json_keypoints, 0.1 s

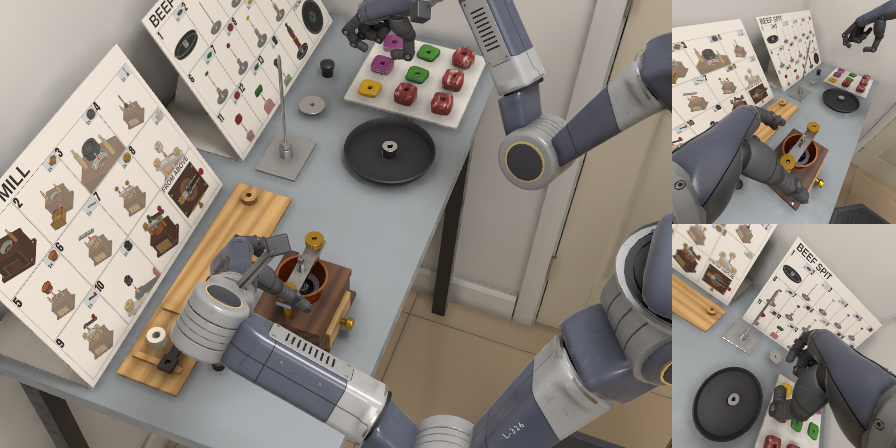R 552 -298 212, 0 0 -100, 100 0 0, 22, tips 16 21 106, 17 73 108, 6 44 74, -10 40 66, -21 39 59. L 530 134 181, -37 -52 -77, -81 58 0, 96, tips 15 10 123, 23 -101 126, 6 -104 125, -10 -40 66, -21 -39 59. Base. Camera 193 744 1127, 25 -59 -77, -93 -38 -1
{"right": {"points": [552.3, -297.7, 332.2, 531.0, -297.7, 212.2, 573.5, -297.6, 212.2], "thumb": [16.1, 20.8, 106.5], "index": [16.7, 73.0, 107.9], "middle": [6.4, 43.6, 74.1], "ring": [-10.1, 40.1, 65.9], "little": [-21.0, 39.3, 59.5]}, "left": {"points": [574.1, 195.4, 274.0, 482.6, 167.4, 181.3, 576.8, 99.7, 181.3], "thumb": [15.3, 10.5, 123.4], "index": [23.5, -101.4, 125.7], "middle": [6.3, -104.0, 125.4], "ring": [-9.8, -40.0, 66.2], "little": [-21.0, -39.2, 59.5]}, "base": [0.0, 0.0, 0.000]}

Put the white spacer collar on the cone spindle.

{"right": {"points": [552.4, -297.7, 332.2, 531.0, -297.7, 212.2, 573.7, -297.6, 212.2], "thumb": [16.1, 20.7, 106.5], "index": [17.6, 73.4, 108.0], "middle": [6.4, 43.5, 73.4], "ring": [-10.2, 40.2, 65.3], "little": [-21.3, 39.3, 58.8]}, "left": {"points": [579.8, 198.5, 277.4, 499.7, 162.1, 183.2, 580.0, 112.6, 181.3], "thumb": [15.3, -3.5, 124.4], "index": [23.5, -91.9, 125.2], "middle": [6.3, -92.0, 125.4], "ring": [-9.9, -40.0, 66.6], "little": [-20.5, -39.3, 59.5]}, "base": [-0.1, 0.0, 0.000]}
